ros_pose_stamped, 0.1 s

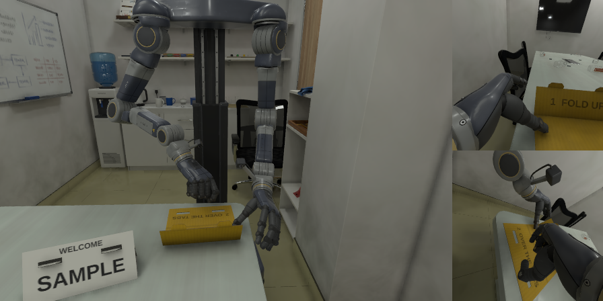R 354 -59 34, 16 0 -99, 68 72 11, 27, tips 16 18 106, 16 76 108, 6 44 74, -10 41 66, -21 39 59. L 518 51 26, 50 -59 -63, -87 -36 -34, 96, tips 26 13 123, 21 -106 124, 4 -106 125, -13 -107 122, -28 -104 102. Base. Camera 1019 -70 421, -94 12 -31, 13 99 1
right_pose: {position: {x: 0.3536, y: -0.0586, z: 0.0342}, orientation: {x: 0.371, y: 0.925, z: 0.031, w: 0.075}}
right_gripper: {position: 0.0271}
right_thumb: {thumb_x: 0.0159, thumb_y: 0.0177, thumb_z: 0.1063}
right_index: {index_x: 0.0161, index_y: 0.0762, index_z: 0.1081}
right_middle: {middle_x: 0.0059, middle_y: 0.0435, middle_z: 0.0741}
right_ring: {ring_x: -0.0098, ring_y: 0.0405, ring_z: 0.0665}
right_little: {little_x: -0.0210, little_y: 0.0393, little_z: 0.0593}
left_pose: {position: {x: 0.5178, y: 0.0512, z: 0.0259}, orientation: {x: 0.710, y: -0.560, z: 0.418, w: 0.088}}
left_gripper: {position: 0.0960}
left_thumb: {thumb_x: 0.0263, thumb_y: 0.0127, thumb_z: 0.1230}
left_index: {index_x: 0.0211, index_y: -0.1057, index_z: 0.1242}
left_middle: {middle_x: 0.0040, middle_y: -0.1062, middle_z: 0.1253}
left_ring: {ring_x: -0.0126, ring_y: -0.1069, ring_z: 0.1215}
left_little: {little_x: -0.0281, little_y: -0.1044, little_z: 0.1022}
base: {forward: 0.0000, left: 0.0000, turn_left: 0.000}

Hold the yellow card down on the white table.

right_pose: {position: {x: 0.3447, y: -0.0337, z: 0.0218}, orientation: {x: 0.424, y: 0.903, z: 0.048, w: 0.050}}
right_gripper: {position: 0.0270}
right_thumb: {thumb_x: 0.0158, thumb_y: 0.0175, thumb_z: 0.1060}
right_index: {index_x: 0.0155, index_y: 0.0762, index_z: 0.1076}
right_middle: {middle_x: 0.0060, middle_y: 0.0435, middle_z: 0.0748}
right_ring: {ring_x: -0.0099, ring_y: 0.0406, ring_z: 0.0666}
right_little: {little_x: -0.0215, little_y: 0.0396, little_z: 0.0593}
left_pose: {position: {x: 0.5148, y: 0.0551, z: 0.0076}, orientation: {x: 0.706, y: -0.574, z: 0.409, w: 0.066}}
left_thumb: {thumb_x: -0.0071, thumb_y: 0.0187, thumb_z: 0.1159}
left_index: {index_x: 0.0211, index_y: -0.1056, index_z: 0.1242}
